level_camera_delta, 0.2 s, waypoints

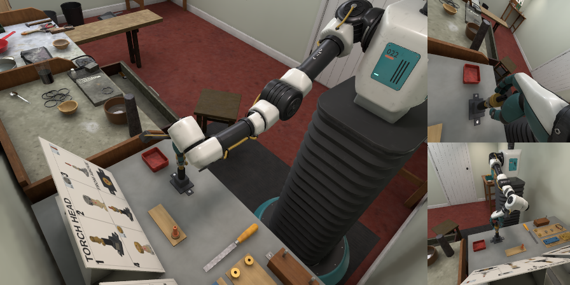R -65 668 597, 0 100 0, -10 0 99, 38, tips 15 20 124, 23 73 126, 6 74 125, -10 40 66, -21 39 60. Base. Camera 828, 4 71 70, 100 -6 0

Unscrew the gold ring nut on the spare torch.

R500500501500500500499t500500500i500500500m500499500r500500500l500500500 B500500500
